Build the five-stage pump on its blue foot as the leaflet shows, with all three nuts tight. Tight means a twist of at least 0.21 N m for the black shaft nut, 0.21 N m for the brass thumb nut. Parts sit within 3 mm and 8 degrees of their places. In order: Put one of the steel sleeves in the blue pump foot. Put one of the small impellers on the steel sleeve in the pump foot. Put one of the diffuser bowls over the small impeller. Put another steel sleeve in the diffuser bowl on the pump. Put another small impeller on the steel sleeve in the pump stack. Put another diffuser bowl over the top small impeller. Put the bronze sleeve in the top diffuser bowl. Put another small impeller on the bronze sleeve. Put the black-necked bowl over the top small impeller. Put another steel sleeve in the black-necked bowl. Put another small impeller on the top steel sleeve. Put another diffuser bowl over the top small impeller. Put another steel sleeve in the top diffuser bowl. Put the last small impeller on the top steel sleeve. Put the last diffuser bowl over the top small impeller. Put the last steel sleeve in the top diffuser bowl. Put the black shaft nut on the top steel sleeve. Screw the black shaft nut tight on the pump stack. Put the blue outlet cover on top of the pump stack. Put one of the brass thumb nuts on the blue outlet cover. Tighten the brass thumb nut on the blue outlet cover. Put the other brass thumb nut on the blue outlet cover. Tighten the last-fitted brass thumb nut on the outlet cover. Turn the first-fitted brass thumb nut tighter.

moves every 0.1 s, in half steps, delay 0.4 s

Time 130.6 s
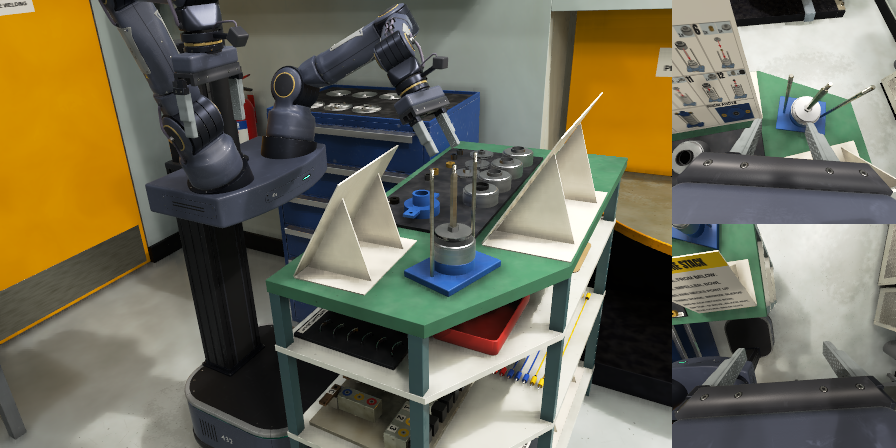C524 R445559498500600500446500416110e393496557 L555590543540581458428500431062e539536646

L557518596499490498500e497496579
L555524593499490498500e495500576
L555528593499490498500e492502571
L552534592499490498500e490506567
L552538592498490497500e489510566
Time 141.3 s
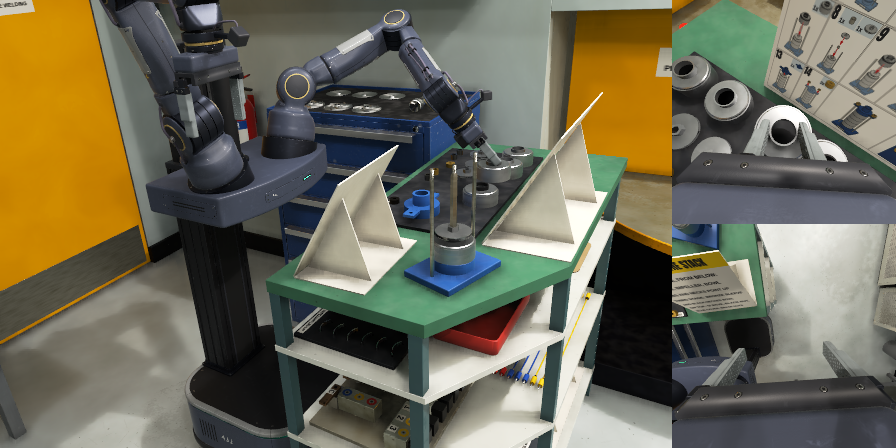C524 R445559498500600500446500416110e393496557 L599619613563578496494500400041e541541684

L458436406500530500500e500486462
L457438407500530500500e501488460
L457436407497530499500e501492457
L457436407497530499500e500494455
L458436409499530498500e501496452
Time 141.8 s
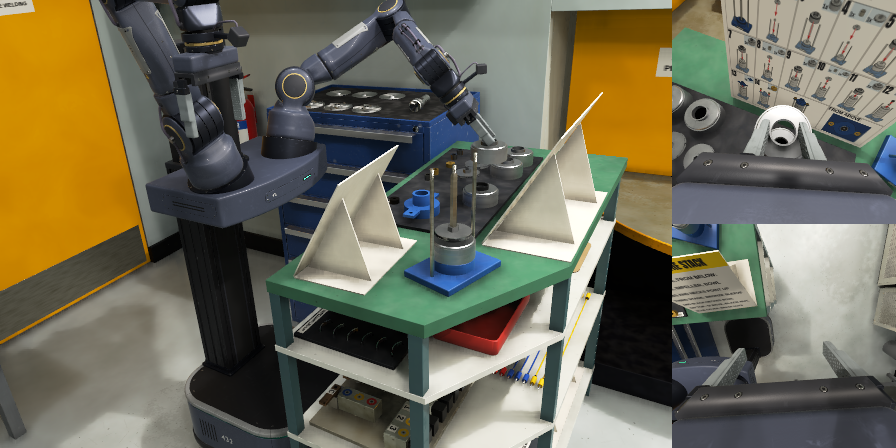C524 R445559498500600500446500416110e393496557 L589601591560578481469501405041e539535676

L455436405500530500500e501498445
L455438408500530500500e502500442
L454436406497530499500e500502439
L453442409497530499500e497504438
L448446405499530498500e494508429
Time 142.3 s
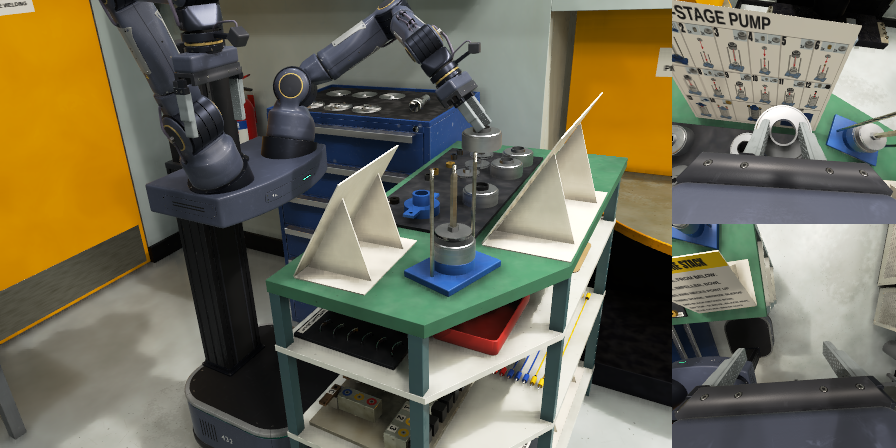C524 R445559498500600500446500416110e393496557 L578585566552578466445500417041e540533664

L445460407499522498500e489508422
L437472405497516499500e484506413
L431488408e477506413
L432500417500504500500e473508415
L441506431
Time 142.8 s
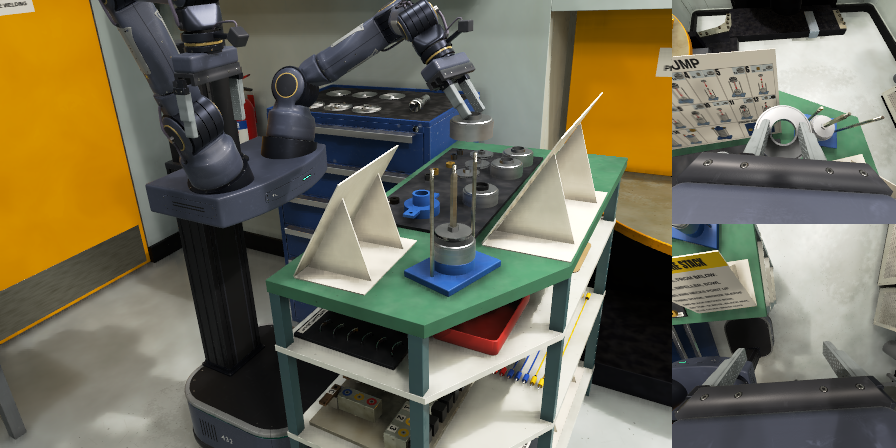C524 R445559498500600500446500416110e393496557 L566572541542578453426500433041e538534647

L452506445
L467506466
L481502484
L493498497
hold
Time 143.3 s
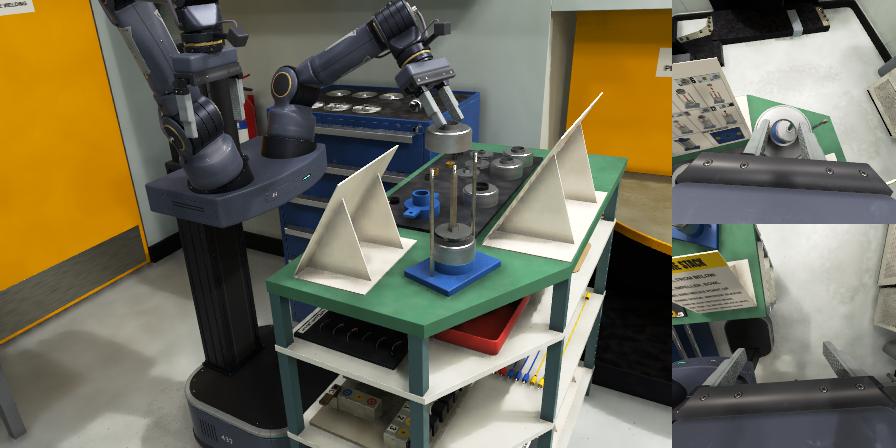C524 R445559498500600500446500416110e393496557 L550572521540578452423500436041e532536627

hold
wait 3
L499496506
hold
hold
L500496504
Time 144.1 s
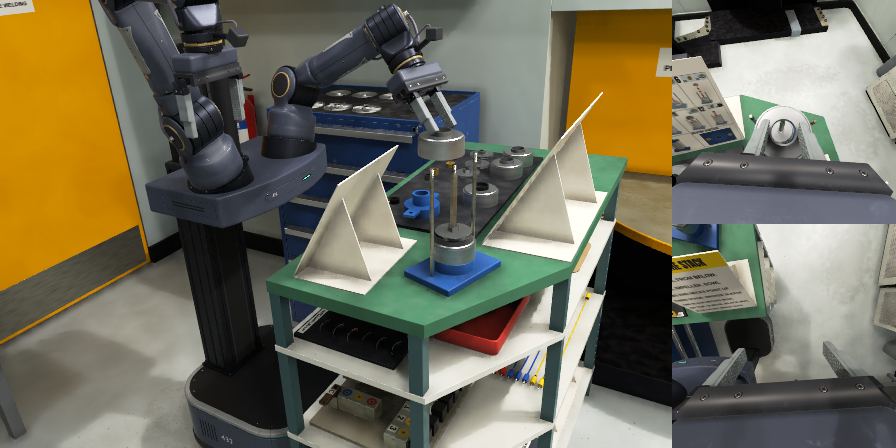C524 R445559498500600500446500416110e393496557 L548573518540578452423500436041e530536624

hold
L503496501
L514504484499500498500
L526518470
L524550471e503540470
L516578481e512546481
L509596495e518546491
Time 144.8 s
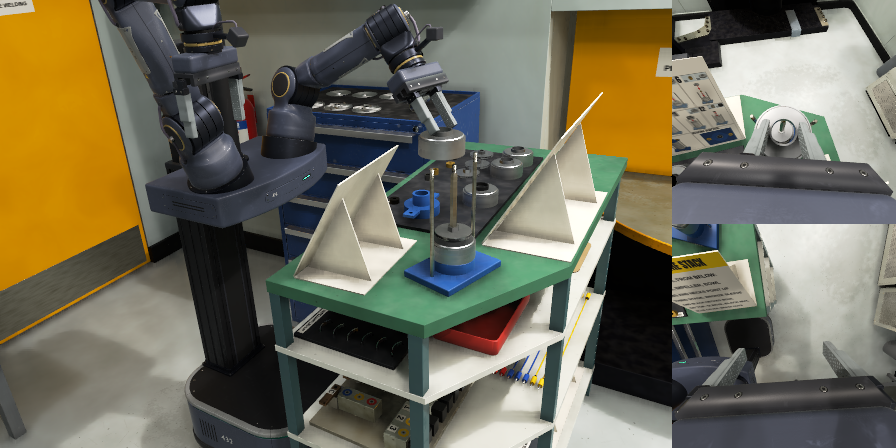C524 R445559498500600500446500416110e393496557 L548573518540578452423500436041e530537623

L501602502e518542498
L498602504e518546498
L498602504
L499592506
L498574504
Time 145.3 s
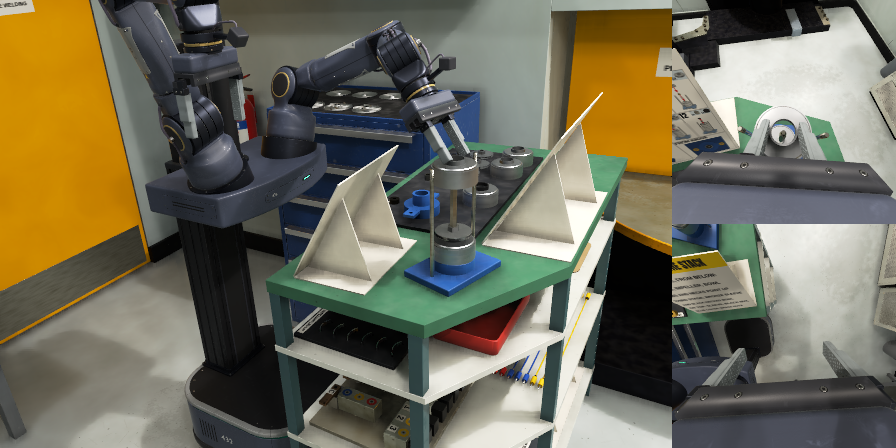C524 R445559498500600500446500416110e393496557 L553594512540578451423500436041e533548619

L498548504
L500532504500500500518
L500510504
hold
hold
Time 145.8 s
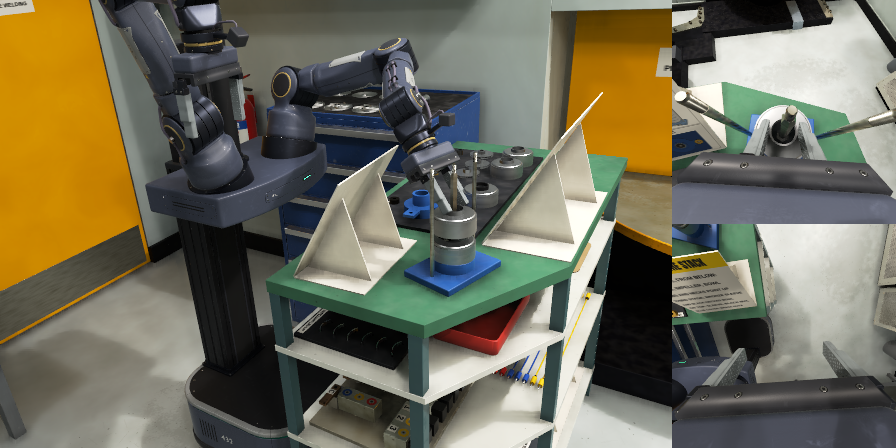C524 R445559498500600500446500416110e393496557 L553615512540578451423500436041e535557617

L499500503
hold
hold
hold
L491474512e504490510
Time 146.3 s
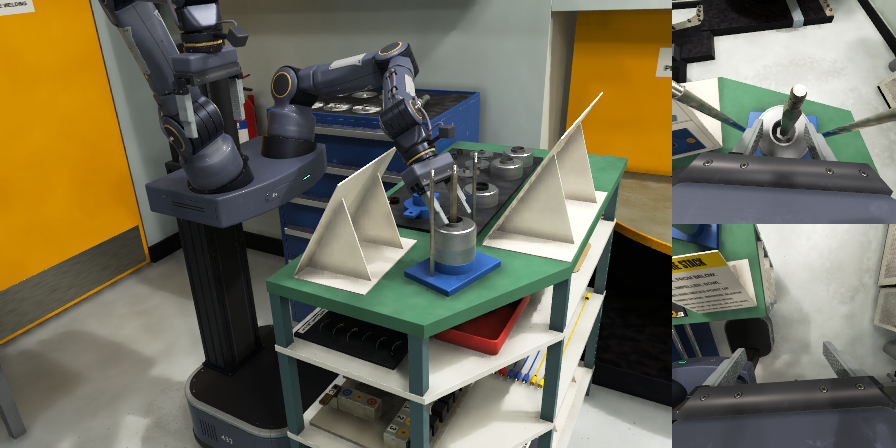C524 R445559498500600500446500416110e393496557 L553618512540578451423500436059e535557617

L483446522e504472518
L477418531e503454528
L471404537e500444535
L468396543e497436542
L472402553500498500484e496438543
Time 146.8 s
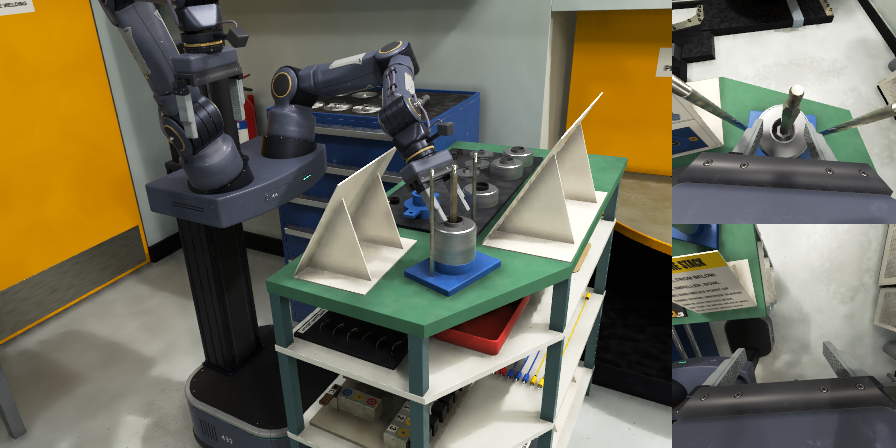C524 R445559498500600500446500416110e393496557 L551611514540577451423500436059e536555619

L484422573500488500500e500442557
L496450596500478500500e503448569
L510482611501472502500e504456575
L519502618501470502500e503464578
L524512622501468502500e502468579
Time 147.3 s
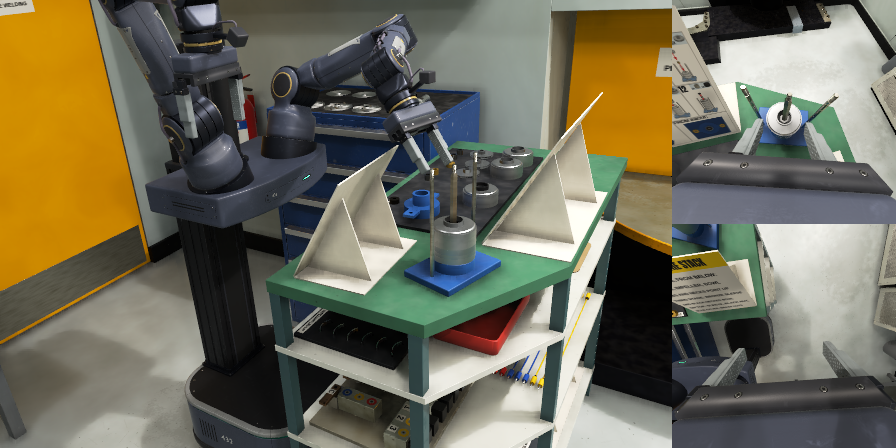C524 R445559498500600500446500416110e393496557 L545588529543577453426500432059e535539631

L524514622500468500500e498470577
L522516623500468500500e494472577
L521518621501468502500e489474573
L521520621501466502500e487476569
L522524618501466502500e484480566
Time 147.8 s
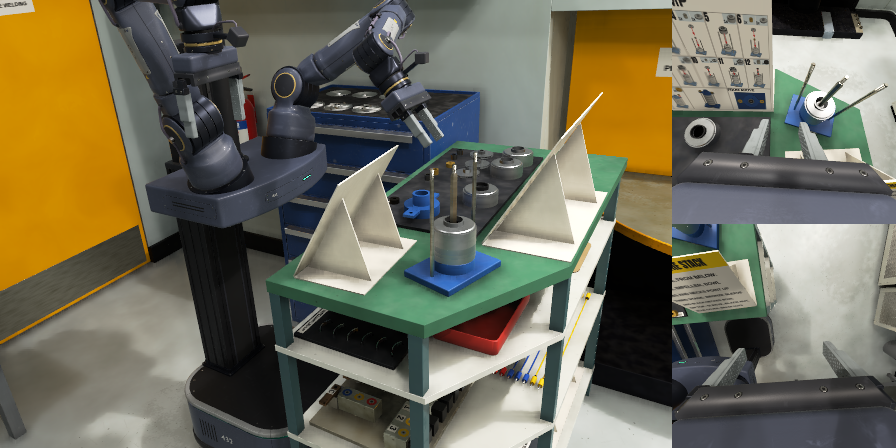C524 R445559498500600500446500416110e393496557 L550589555553577464444500417043e536529651

L520530619501468502500e483482564
L520534617503470501500e481484561
L519536615502470499500e481488557
L518542613500470500500e480492552
L517544612500470500500e482494551
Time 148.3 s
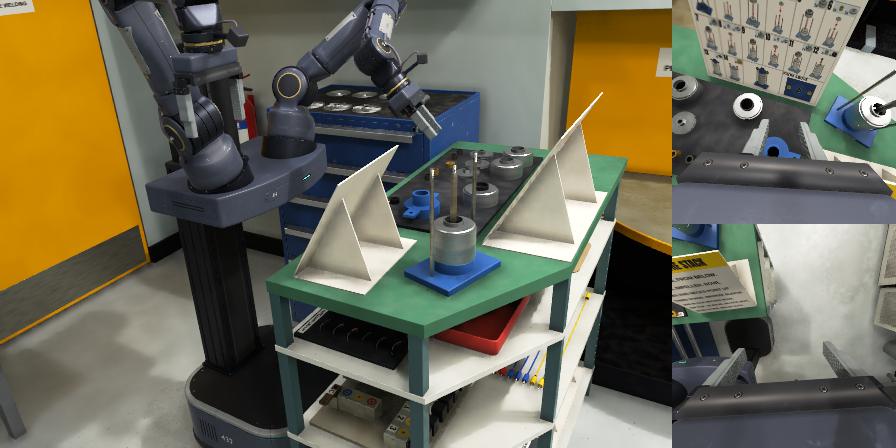C524 R445559498500600500446500416110e393496557 L556596589561578482472499404043e532523670

L516546610500472500500e485498544
L515546608500472500500e487500543
L516546610500472500500e488504541
L515548611503470501500e490508541
L515550611501472502500
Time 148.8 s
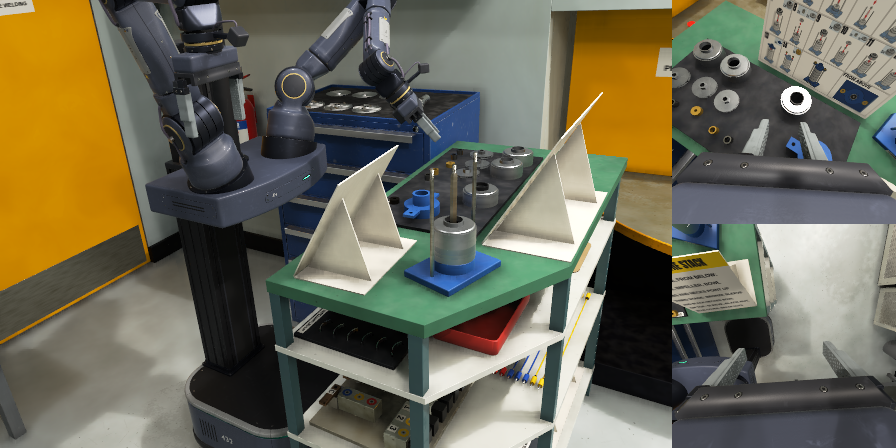C524 R445559498500600500446500416110e393496557 L560606614563577497496499400043e527521684

L514554602500478500500
L512558591500486500500
L510558574500492500500
L507550557e509534534
L504532533e508528524
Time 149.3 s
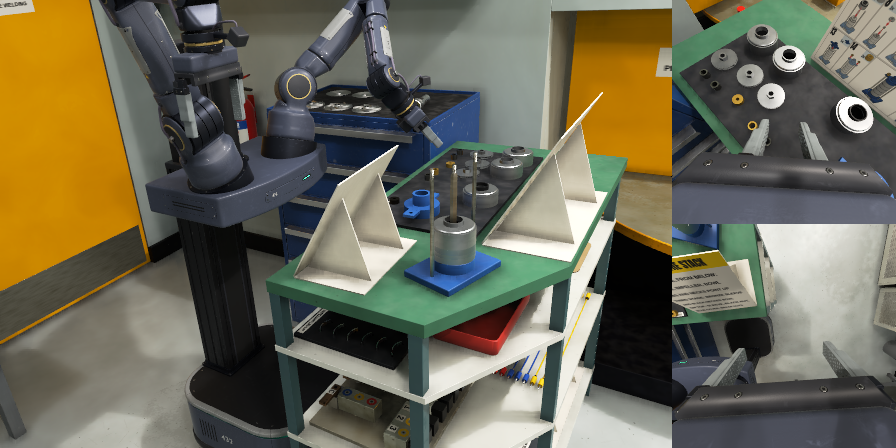C524 R445559498500600500446500416110e393496557 L565619642562578512519500402043e524523695

L501518521
L499506510
hold
hold
hold
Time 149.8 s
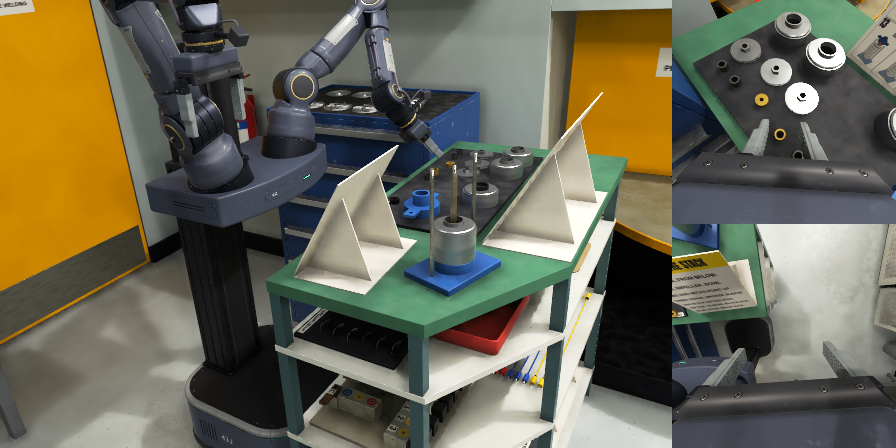C524 R445559498500600500446500416110e393496557 L567630655561578514523500403043e526529702

hold
L499498498
L498498497
hold
L497500499
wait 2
L498520504
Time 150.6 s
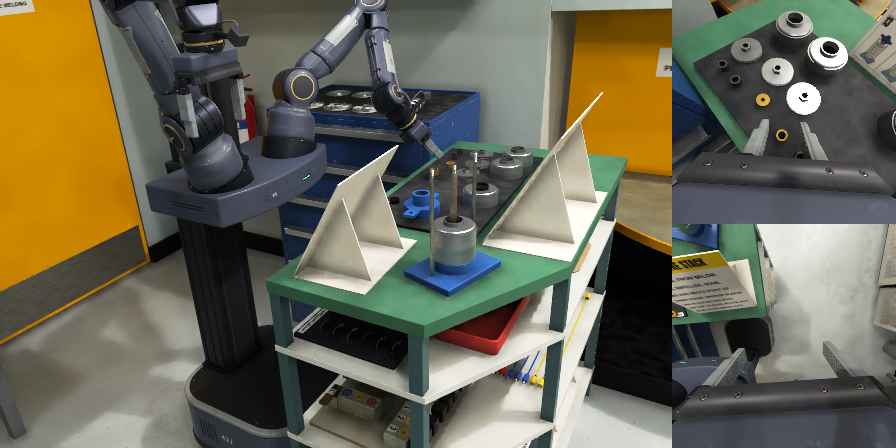C524 R445559498500600500446500416110e393496557 L567630655561578514523500403043e526529702

L498544504502500499500
L498556504
L499546503
L498528501
hold
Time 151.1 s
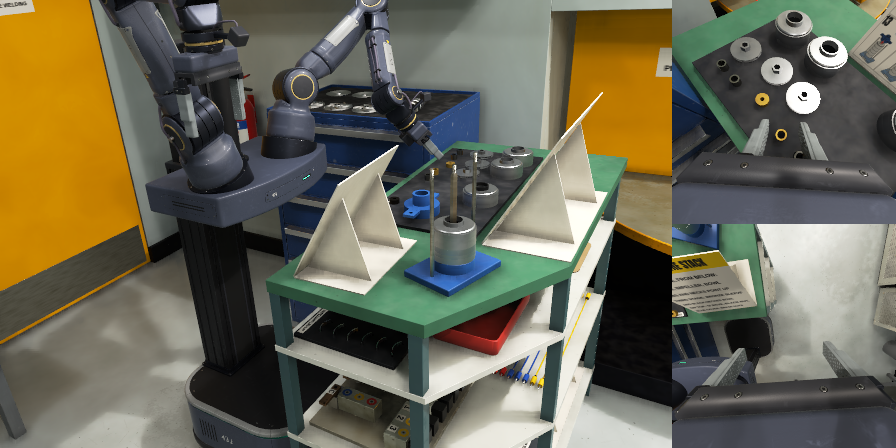C524 R445559498500600500446500416110e393496557 L567635655561578514523500403043e529534702

hold
L497498502500500500460
L498500501500500500460
L498500501500500500460
hold
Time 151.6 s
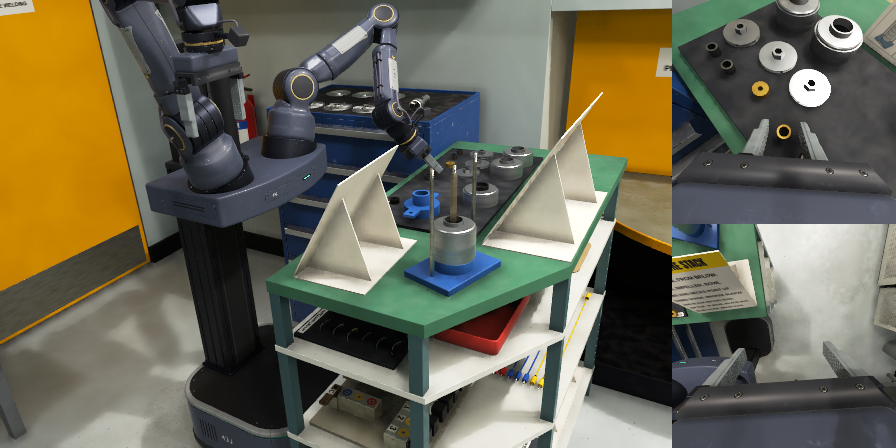C524 R445559498500600500446500416110e393496557 L567641655562577515523500403043e533541702

L498498501500500500473
hold
hold
hold
hold
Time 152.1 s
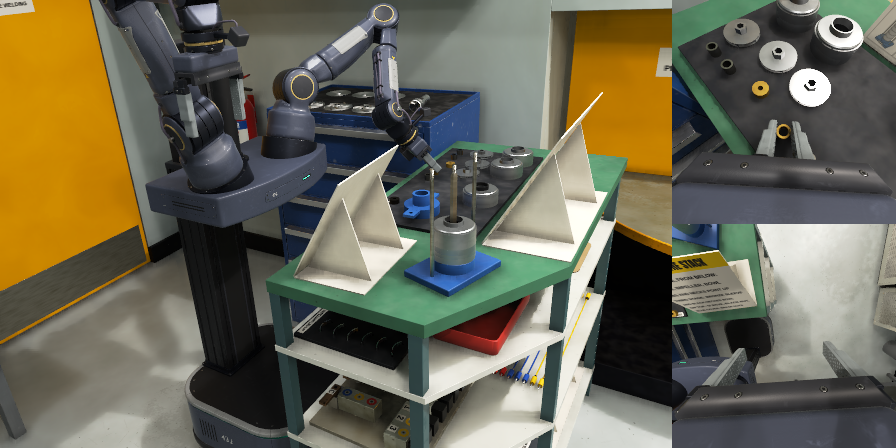C524 R445559498500600500446500416110e393496557 L567642655562577515523500403019e533541702

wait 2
L498474501e486478504
L498446497e469450500
L497420483500504500500e458426489
L497410462500508500500e454420479
L497418434500516500500e468438471
L497438412500524500500e489464467
L497450401500528500500e506482464
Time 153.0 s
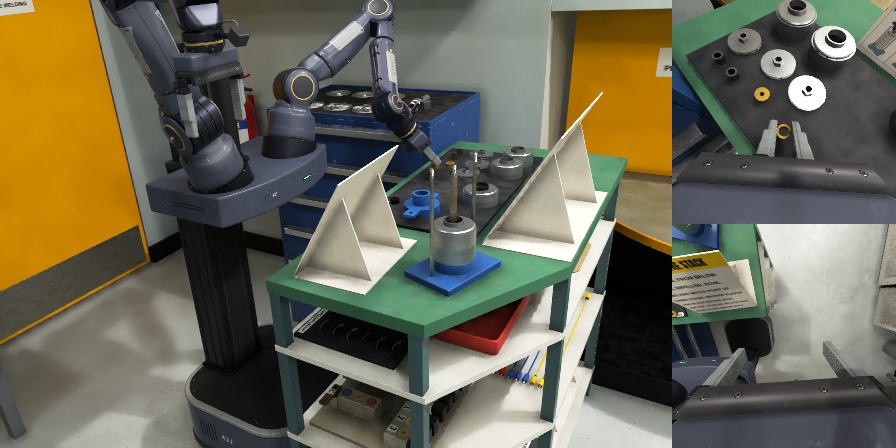C524 R445559498500600500446500416110e393496557 L567632654562577514522500402019e528532701

L497456396500528500500e514490461
L496456392498528501500e515496460
L496458394498528501500e516500462
L494456395499528498500e518502461
L494458395499528498500e520504460
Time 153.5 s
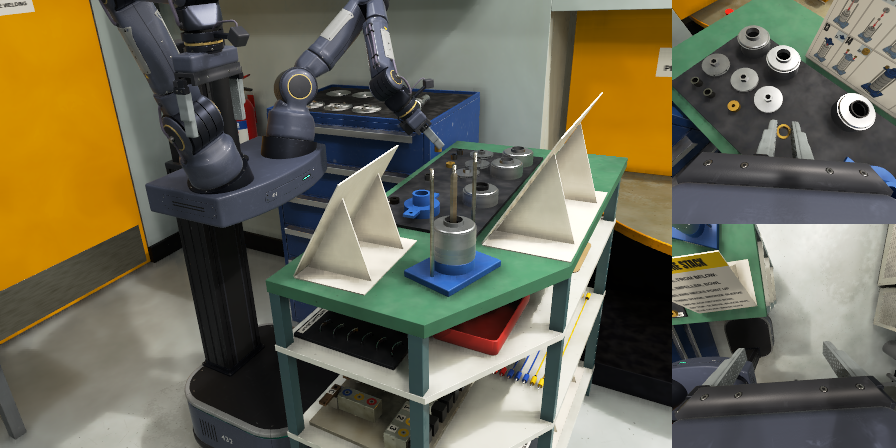C524 R445559498500600500446500416110e393496557 L566616632563578502502501400019e525522692

L495456393500528500500e520508457
L494456395500528500500e519510455
L493456394498528501500e520510452
L494458395497528499500e520512452
L495458397499528498500e519514451
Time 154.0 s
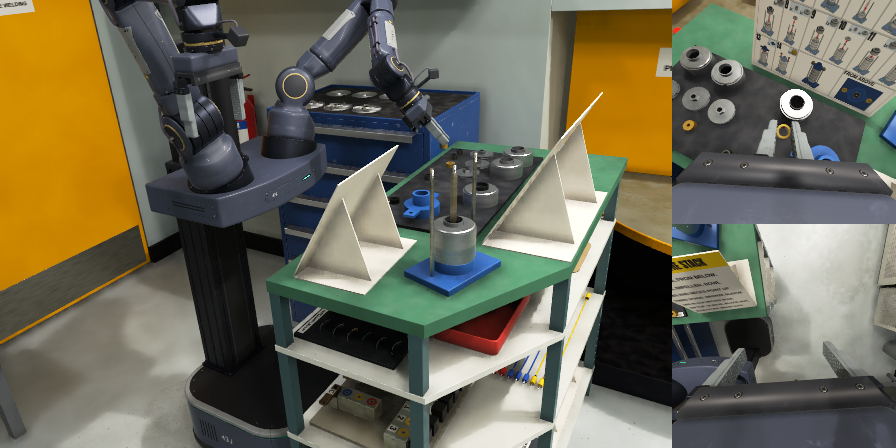C524 R445559498500600500446500416110e393496557 L565605604561578486477501403019e530523681

L494456395499528498500e518518446
L493454394500528500500e516518443
L492456397498528501500e515520441
L491456395497528499500e513520438
L493458398499526498500e509522435
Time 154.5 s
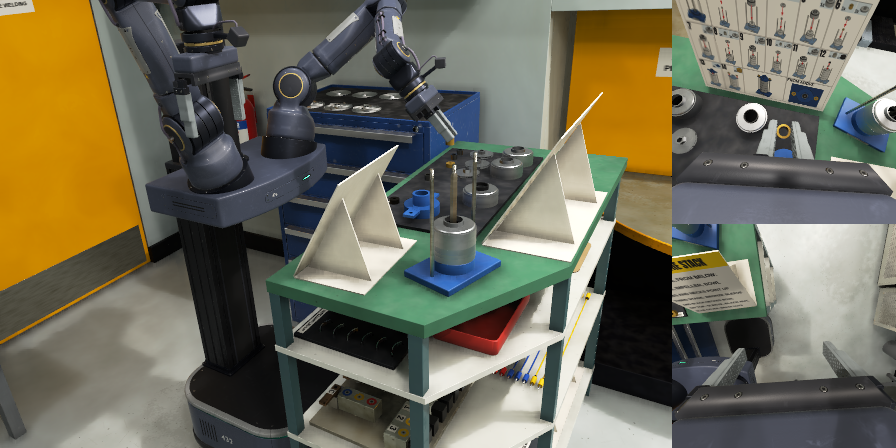C524 R445559498500600500446500416110e393496557 L564594576556578471454501411019e535526668

L492458397499528498500e506524430
L490462396500528500500e503528425
L482472396498524501500e497528419
L479482393497520499500e491530409
L474492396e480528407
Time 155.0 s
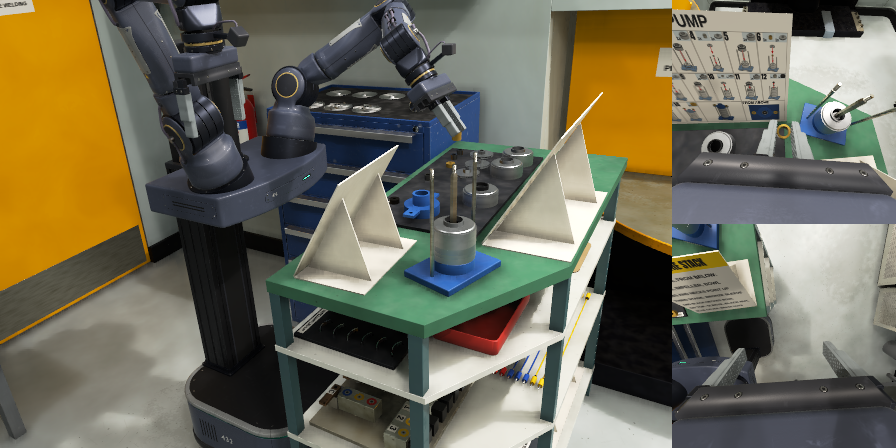C524 R445559498500600500446500416110e393496557 L562584548547578458433500426019e538532651

L472502405499504498500e472526405
L472508421e471524419
L477510439
L485508465
L490502480
